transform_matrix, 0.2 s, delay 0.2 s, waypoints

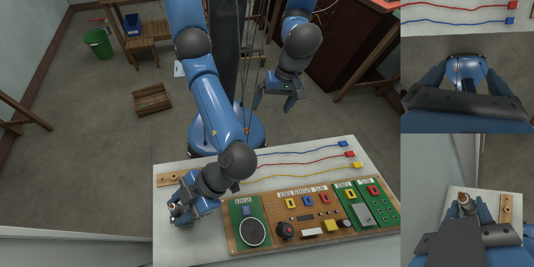R 671 -267 146, 23 -66 -71, -94 -33 0, 43. L 379 63 146, 7 -11 -99, -20 -98 9, 94. Base. Camera 750 -183 637, -52 0 -85, 10 99 -7
right matrix: 0.239 -0.943 0.231 0.671 -0.673 -0.333 -0.660 -0.267 0.700 0.002 -0.715 0.146; gripper: 0.043
left matrix: 0.978 -0.196 0.071 0.379 -0.188 -0.976 -0.106 0.063 0.091 0.091 -0.992 0.146; gripper: 0.094
base: 0.000 0.000 0.000

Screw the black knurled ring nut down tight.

right matrix: 0.444 -0.778 0.444 0.669 -0.553 -0.628 -0.547 -0.268 0.705 -0.002 -0.710 0.147
left matrix: 0.978 -0.196 0.073 0.379 -0.188 -0.976 -0.106 0.063 0.092 0.090 -0.992 0.146
